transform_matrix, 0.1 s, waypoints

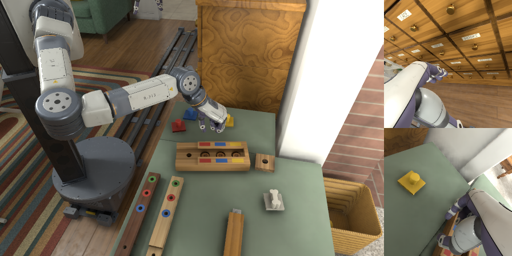R 452 -541 68, -10 4 -99, 93 -35 -11, 17, tips 15 24 124, 15 70 126, 7 43 74, -10 40 66, -22 39 60. L 442 91 255, 0 0 -100, -100 0 0, 96, tips 15 12 123, 21 -106 124, 4 -106 125, -13 -107 122, -28 -104 102. Camera 146 -1126 693, 27 68 -68, 92 -39 -2
right matrix: 0.355 0.930 -0.100 0.452 0.935 -0.353 0.039 -0.541 0.001 -0.108 -0.994 0.068; gripper: 0.017; thumb: 0.015 0.024 0.124; index: 0.015 0.070 0.126; middle: 0.007 0.043 0.074; ring: -0.010 0.040 0.066; little: -0.022 0.039 0.060
left matrix: 0.000 -1.000 0.000 0.442 -1.000 0.000 0.001 0.091 -0.001 0.000 -1.000 0.255; gripper: 0.096; thumb: 0.015 0.012 0.123; index: 0.021 -0.106 0.124; middle: 0.004 -0.106 0.125; ring: -0.013 -0.107 0.122; little: -0.028 -0.104 0.102

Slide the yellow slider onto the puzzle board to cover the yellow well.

right matrix: 0.329 0.942 -0.071 0.516 0.944 -0.327 0.031 -0.493 0.006 -0.077 -0.997 0.068; index: 0.015 0.069 0.126; middle: 0.006 0.043 0.074; little: -0.021 0.039 0.059
left matrix: 0.001 -1.000 -0.001 0.441 -1.000 -0.001 0.000 0.092 0.000 0.001 -1.000 0.255
